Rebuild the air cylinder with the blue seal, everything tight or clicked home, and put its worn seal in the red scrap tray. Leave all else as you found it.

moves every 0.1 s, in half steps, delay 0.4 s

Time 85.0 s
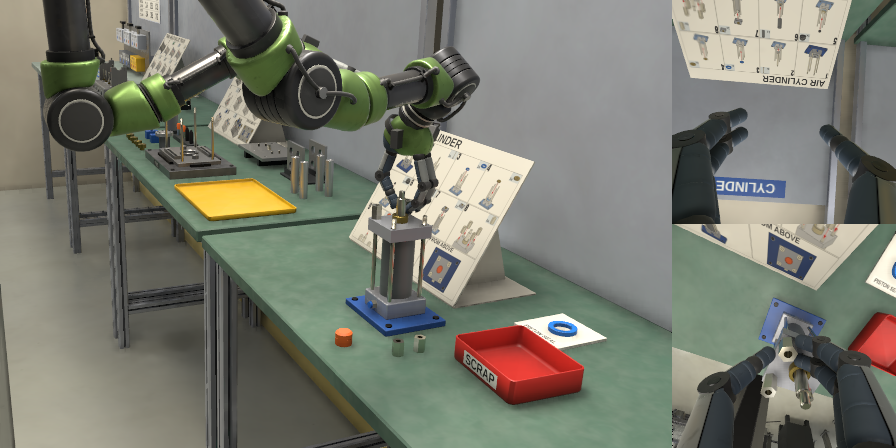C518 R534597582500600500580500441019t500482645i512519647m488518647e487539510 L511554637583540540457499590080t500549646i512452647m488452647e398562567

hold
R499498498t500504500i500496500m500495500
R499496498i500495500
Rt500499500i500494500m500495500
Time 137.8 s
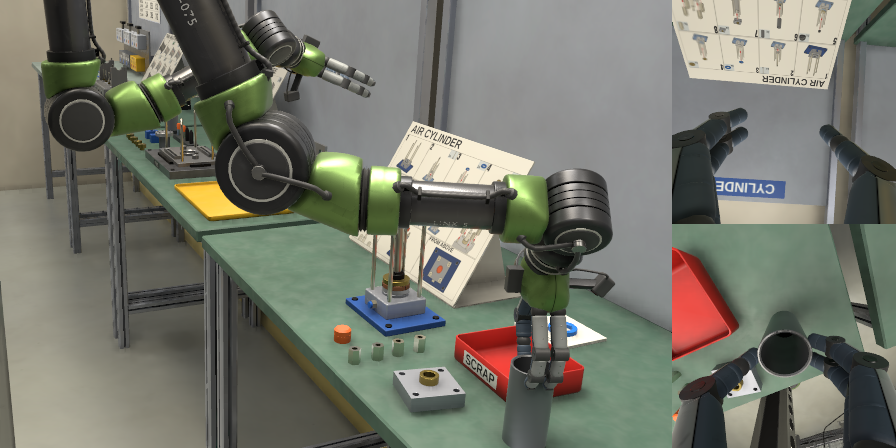C518 R567620475500600500507500400050t500466645i512533647m488533647e482554464 L511554637583540540457499590080t500549646i512452647m488452647e398562568

R497466499t500497500i500504500m500504500 L487582416502484519500t500502500
R496436502t500488500i500512500m500512500 L470574406506488515500
R490408517t500481500i500519500m500519500 L456566399510494509500
R483400540500498500500t500475500i500524500m500525500 L449558398511500506500
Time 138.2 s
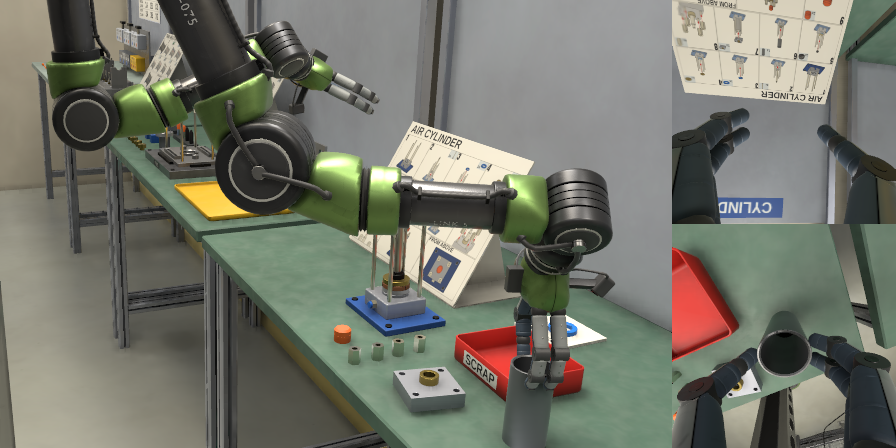C518 R567620475500600500507500400054t500464645i512535647m488534647e482554464 L513563633576548544451498587072t500545646i512455647m488455647e400562568

R470412572500496500500t500474500i500526500m500522500 L445556400512506501500
R465432598500494500500t500482500i500520499m500518500 L447558403509510500500
R458446614500492500500t500488499i500512499m500513499 L454564405506514499500
R456452620501492502500t500495500 L465572404502516499500
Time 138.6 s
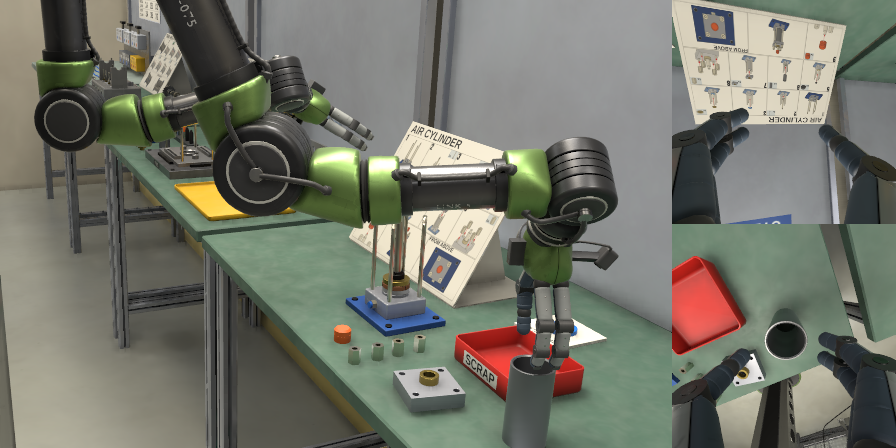C518 R567609477500600500507500400083t500450646i512549647m488549647e481554464 L508576617568552552445490583077t500548645i512454647m488454647e395562567

R455454618501492502500 L478580409496516502500
R457454617501492502500 L493588414490514507500
R457454617500492500500m500501500 L509592420485512511500
R457454617502492499500 L521594423483508512500
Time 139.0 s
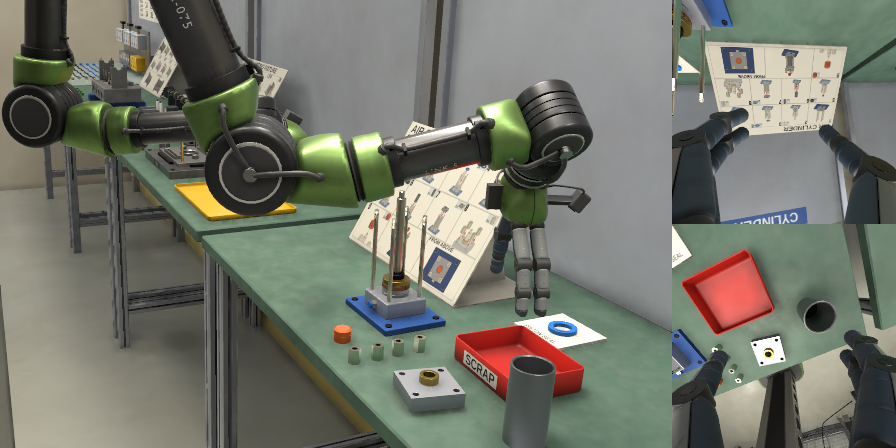C518 R561597493501600500511500401126t500426645i512573646m488572647e478556469 L499587599571549551450485585078t500548645i512453647m488453647e384562568

R455458618502490499500 L531594427480504515500
R455460618503490501500 L539592429479502518500
R454468619501488502500 L547588427477500521500
R452474619501484502500 L550582430475498522500
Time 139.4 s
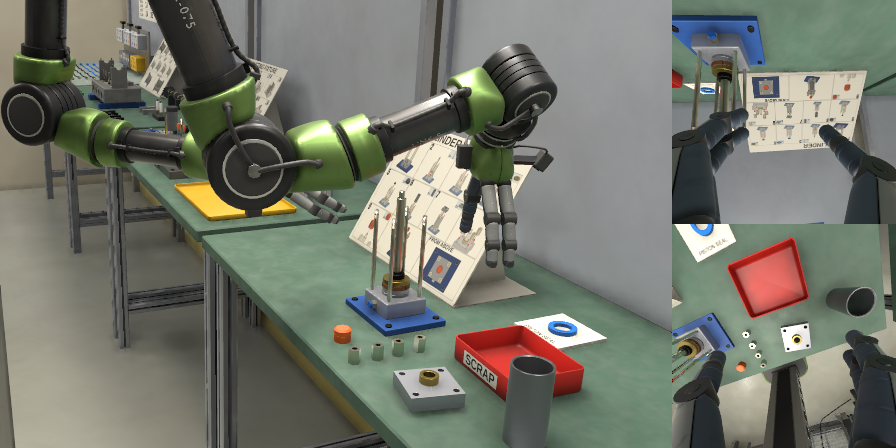C518 R554589514500600499515499401126t500425646i512574646m488574646e476556475 L499602584573554542457487589078t500548645i512453647m488453647e383561571

R448484621500482500500 L551566436477496521500
R449488623502480499500 L544550446479496518500
R446494622502478499500 L529528466486498513500
R447498619502478499500 L512512484
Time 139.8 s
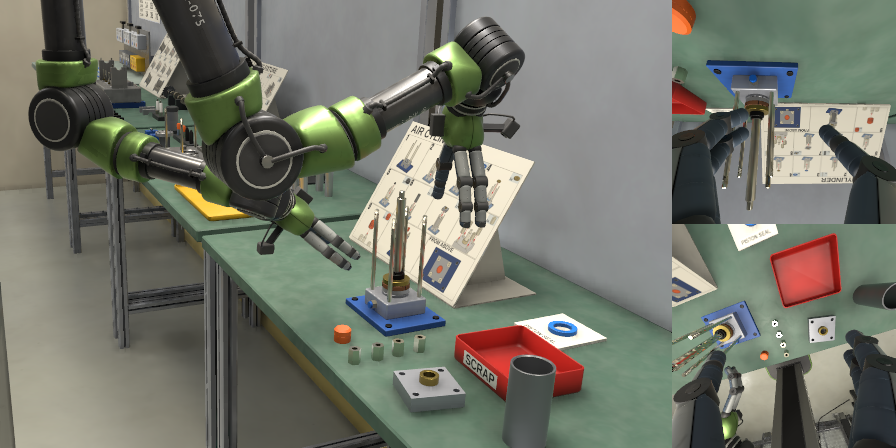C518 R546582535500600500522500402126t500425646i512574646m488574646e476555482 L506618572567565535459494591078t500548645i512453647m488453647e395562567

R450514609500478500500
R457530595503482501500
R471556563503488501500
R484576533
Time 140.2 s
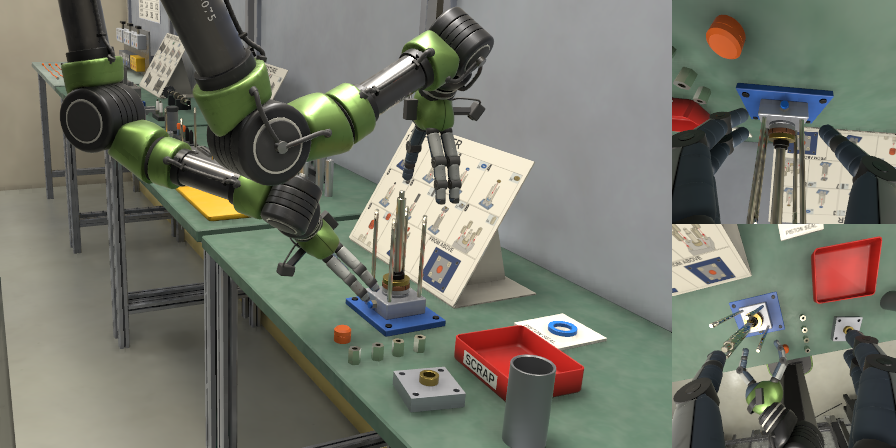C518 R538581556500600500534499406126t500425646i512574646m488574646e477553490 L513627563560575529457499590078t500548645i512453647m488453647e409561561

R493590510
R497594499
R498590496
R497584499
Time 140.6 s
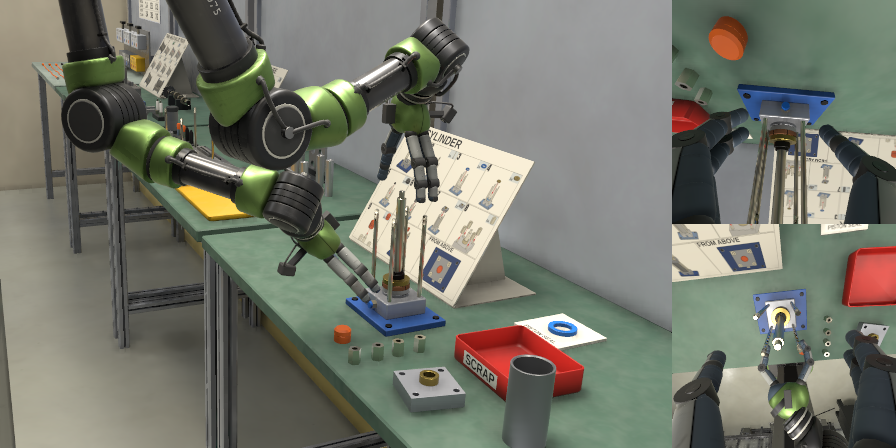C518 R532587571500600500543500410126t500425646i512574646m488574646e477550498 L513627563559576528457500590078t500548645i512453647m488453647e410561561

R497564499
R497546499
R497528499
R497524499
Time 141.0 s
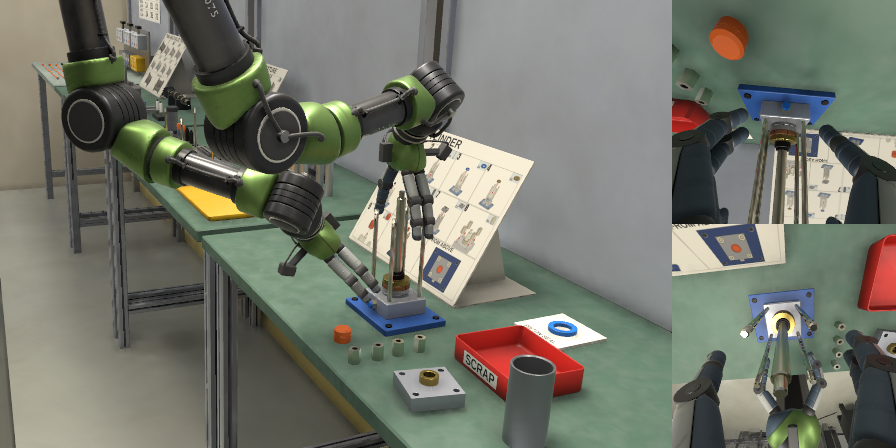C518 R531604572500600500543500410126t500425646i512574646m488574646e476551497 L513627563559576528457500590078t500548645i512453647m488453647e410561561

R497520499
R497522499
R497528497
R497534497 L500500500
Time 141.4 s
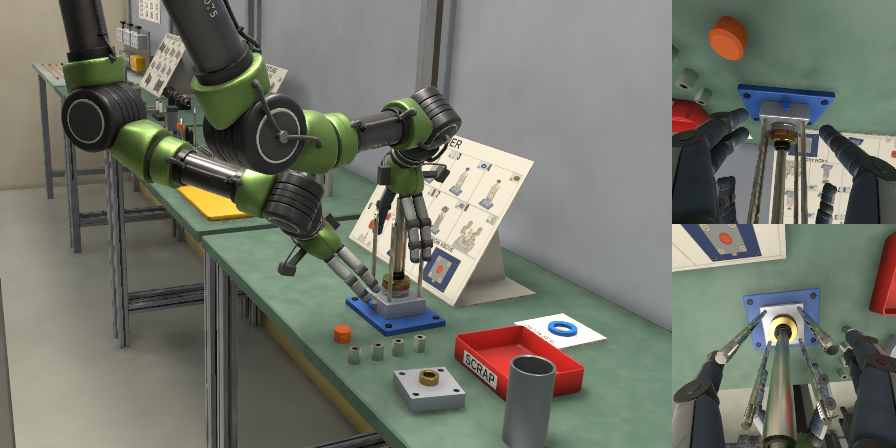C518 R531612572500600500543500410126t500425646i512574646m488574646e475552497 L513627563559576528457500590078t500548645i512453647m488453647e410561561

R496536495
hold
hold
hold
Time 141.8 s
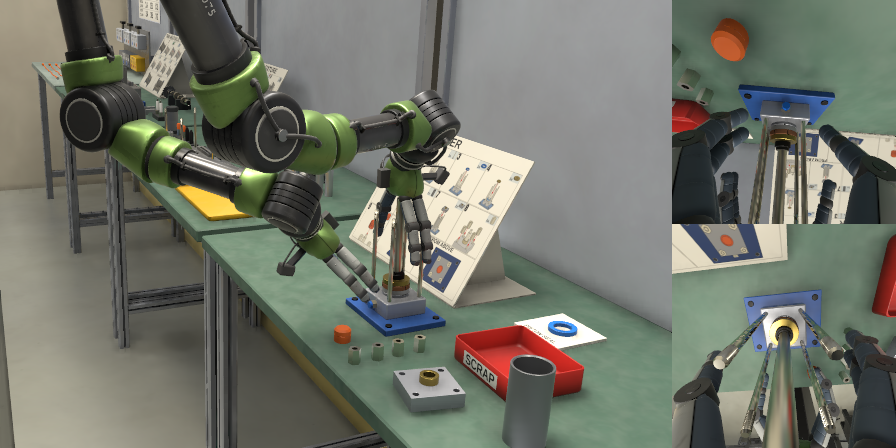C518 R531612572501600502543501410126t500425646i512574646m488574646e476551497 L512627563559575528457500590078t500548645i512453647m488453647e410561561

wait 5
L504502505
L507504506
hold
hold
hold
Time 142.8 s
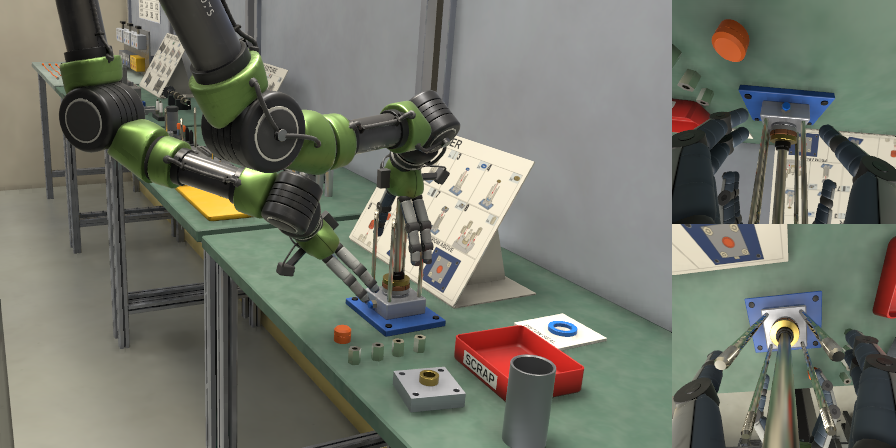C518 R532613573501600502543502410126t500425646i512574646m488574646e476551497 L512627562559575528457500590078t500548645i512453647m488453647e410561561

L521506513501496493500
L541512524501494487500
L556516532502494484500
L558516533502494484500
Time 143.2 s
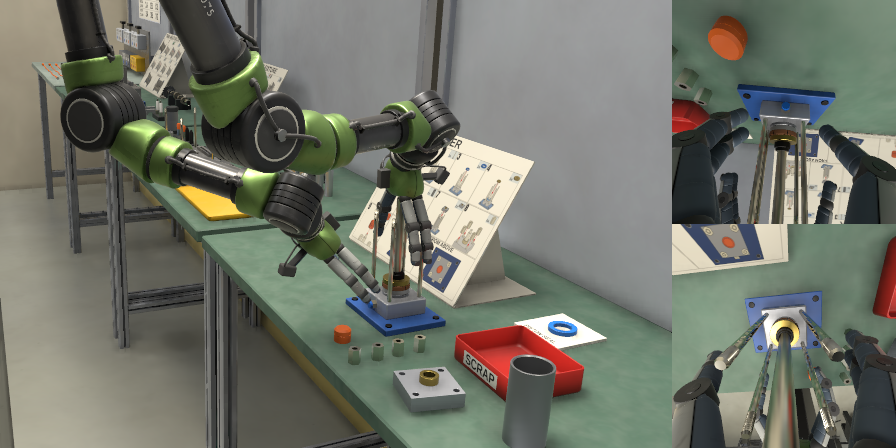C518 R532613573501600502543502410126t500425646i512574646m488574646e476551497 L513628563559575528457500590078t500548645i512453647m488453647e411561561

L555512531
L551508526
L548504525
L543504523
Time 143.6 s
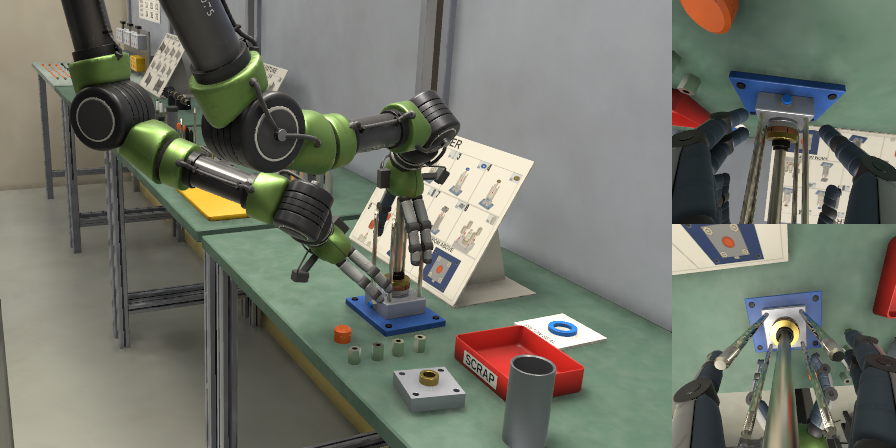C518 R532613573501600502543502410126t500425646i512574646m488574646e476551497 L520629567564571531454502589078t500548645i512453647m488453647e415560560

L529502516500500500500
hold
hold
hold
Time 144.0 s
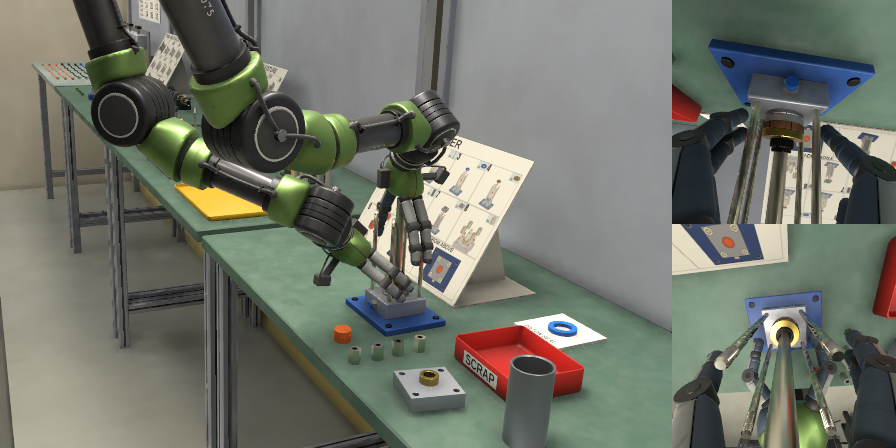C518 R532613573501600502543502410126t500425646i512574646m488574646e476551497 L528631571566568532453504588078t500548645i512453647m488453647e423558559

Lt500496498i500504498m500504498
Lt500488488i500512488m500512488
Lt500490491i500508493m500508493
Lt500490499i500506500m500506500
Lt500498496i500501496m500501496
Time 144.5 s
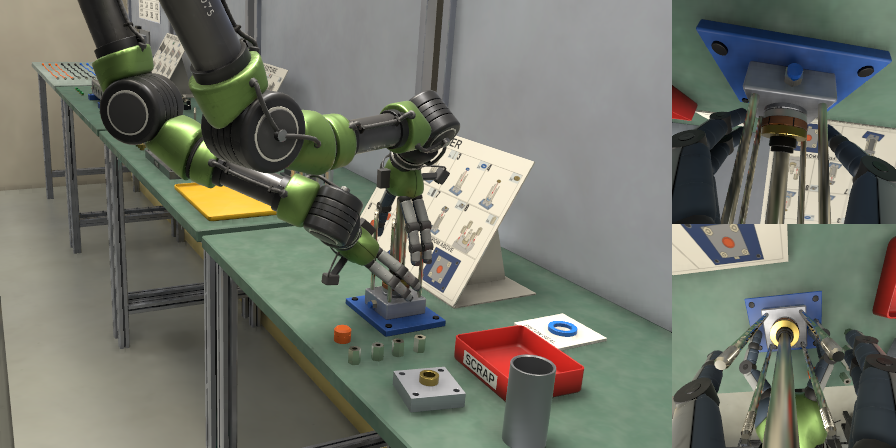C518 R532613573501600502543502410126t500425646i512574646m488574646e476551497 L531631572566568532453503588077t500548645i512454647m488454647e427557559

Lt500492497i500506497m500506497
L503502503t500483492i500514494m500514494
Lt500502497i500499496m500499496
Lt500499499i500501499m500501499
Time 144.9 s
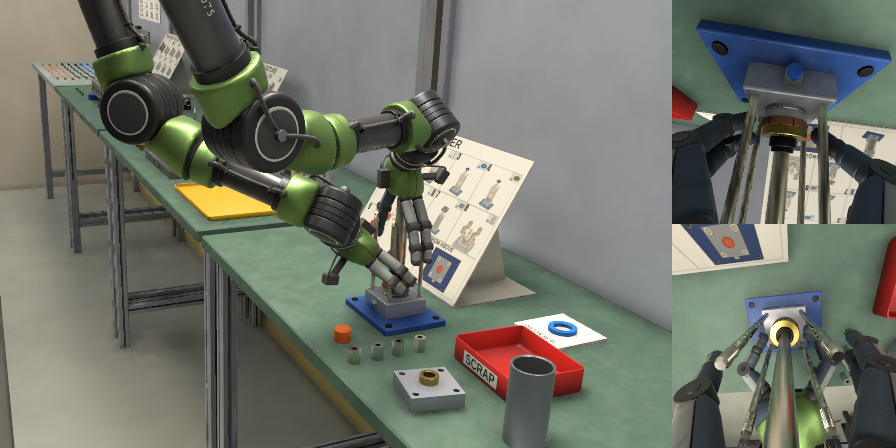C518 R532613573501600502543502410126t500425646i512574646m488574646e476551497 L531631572566568532453503588056t500536639i512463641m488463641e427557559

Lt500494497i500503499m500503499
Lt500505500i500496499m500496499
L501502502t500508500
Lt500510500
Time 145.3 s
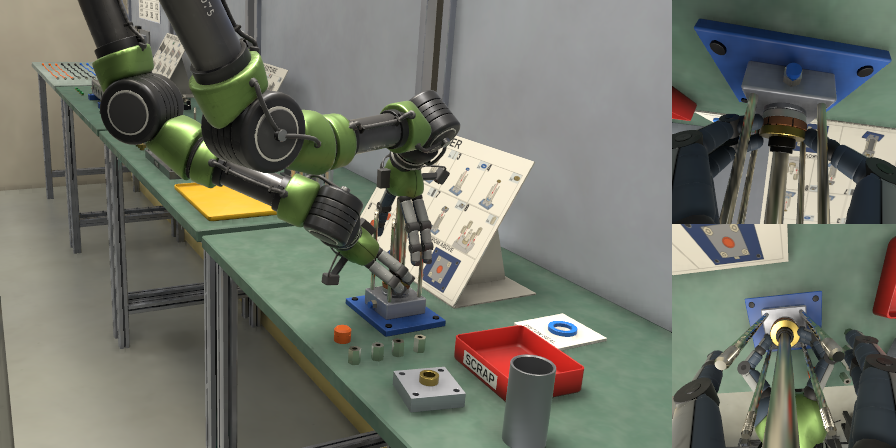C518 R532613573501600502543502410126t500425646i512574646m488574646e476551497 L531631572566568532453504588042t500530633i512470635m488470635e427557559

Lt500504500
L501504502m500499500
L505506502t500499500
L509510505
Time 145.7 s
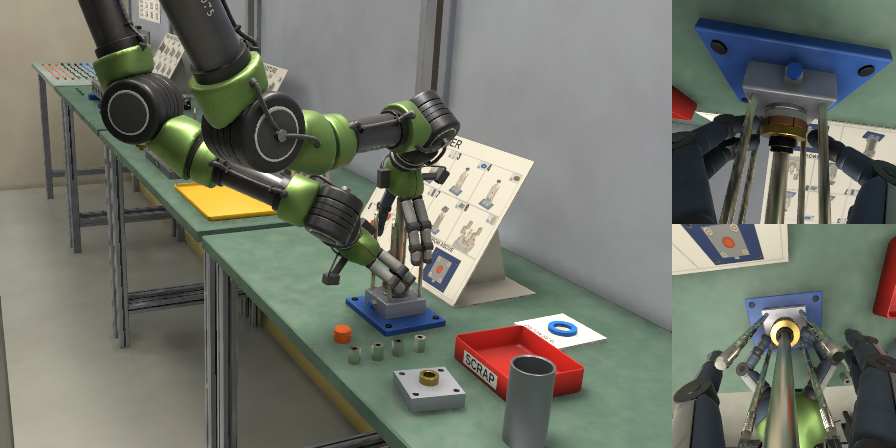C518 R532613573501600502543502410126t500425646i512574646m488574646e476551497 L531631572566568532453504588050t500534633i512467634m488467634e427557559

L511512506
L510514509
L509510505
hold
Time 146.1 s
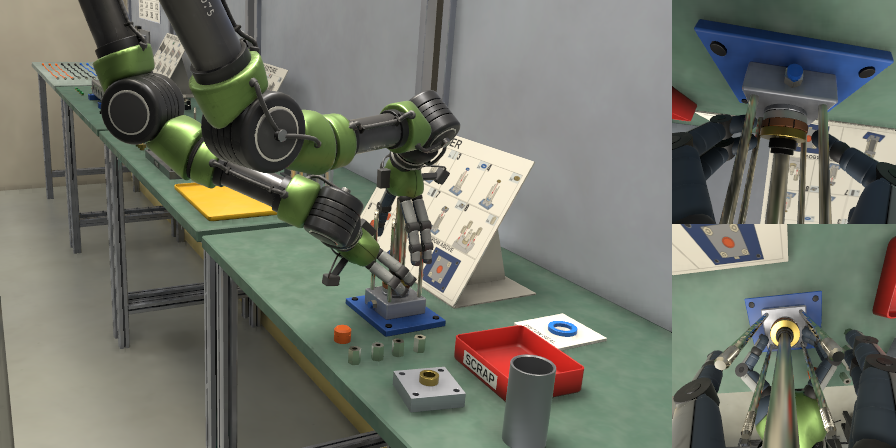C518 R532613573501600502543502410126t500425646i512574646m488574646e476551497 L531631572566568532453504588054t500536633i512465634m488466634e427557559

hold
hold
hold
hold
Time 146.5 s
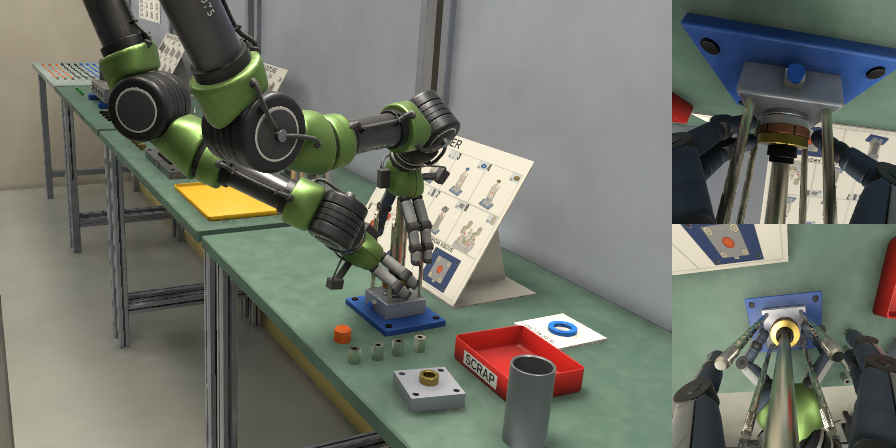C518 R532613573501600502543502410126t500425646i512574646m488574646e476551497 L533633573566568532453504588054t500536633i512465634m488466634e430556558

Lt500494497i500505497m500505497
hold
Li500505497
Lt500502500i500504499m500503499
Li500505499m500506499
Li500501500m500502500
Lt500490496i500505498m500505498
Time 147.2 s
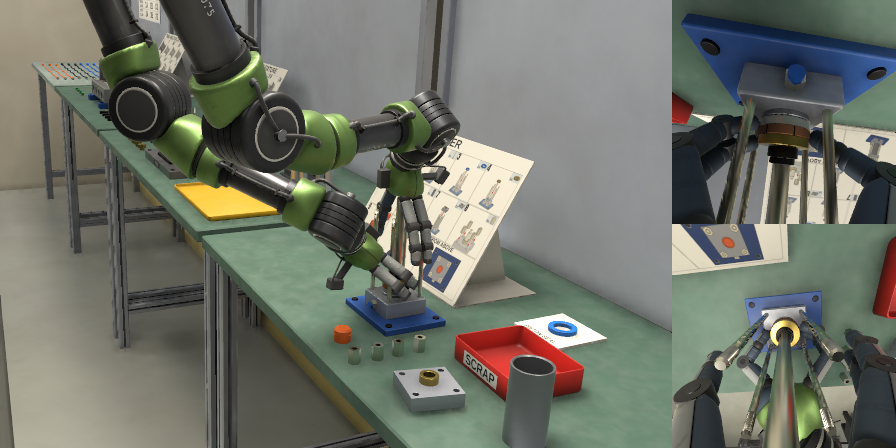C518 R532613573501600502543502410126t500425646i512574646m488574646e476551497 L533633573566568532453503588046t500532631i512469632m488469632e430555558

Lt500481491i500512495m500511495
Lt500476487i500517492m500516492
Lt500479489m500516493
R495534493 Lt500479488i500519492m500518492
